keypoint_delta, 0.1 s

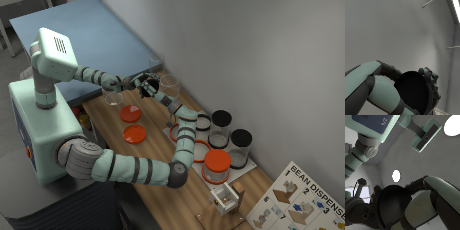R -93 926 992, -53 8 84, -54 -80 -26, 80, tips 13 -7 104, 17 86 105, 3 84 106. L -96 926 1000, 54 -5 -84, -65 60 -46, 80, tips 13 11 103, 18 -81 106, 3 -81 105. Base. Camera 1173, 0 74 67, 100 0 0

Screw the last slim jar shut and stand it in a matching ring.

R499500501493487496509511503t501550497i499469503m500478498 L501500499496503498502498502t500500500i500499500m500499500 B500500500
